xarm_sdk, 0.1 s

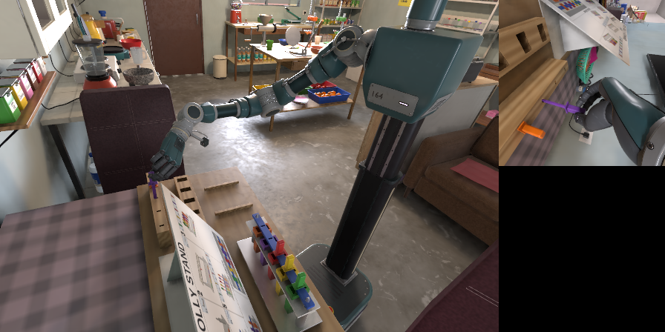R 674 -346 176, 78 -19 -60, 24 97 0, 8, tips 15 36 124, 21 59 124, 4 59 123, -10 40 66, -21 39 59. Camera 851 315 673, -52 -62 -58, -79 61 6
arm.set_servo_cartesian([673.8, -345.6, 176.2, -179.8, 53.1, 166.3])
arm.set_gripper_position(73)
arm.move_thumb(14.7, 36.0, 124.0)
arm.move_index(21.5, 59.5, 123.6)
arm.move_middle(4.0, 59.1, 122.7)
arm.move_ring(-9.8, 40.5, 66.1)
arm.move_little(-21.2, 39.3, 59.4)

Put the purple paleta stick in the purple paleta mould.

arm.set_servo_cartesian([667.2, -331.9, 229.1, -180.0, 53.1, 166.2])
arm.set_gripper_position(0)
arm.move_thumb(15.5, 42.3, 122.3)
arm.move_index(21.2, 56.6, 122.7)
arm.move_middle(4.2, 55.2, 120.8)
arm.move_ring(-9.9, 40.5, 66.8)
arm.move_little(-20.5, 38.9, 59.5)
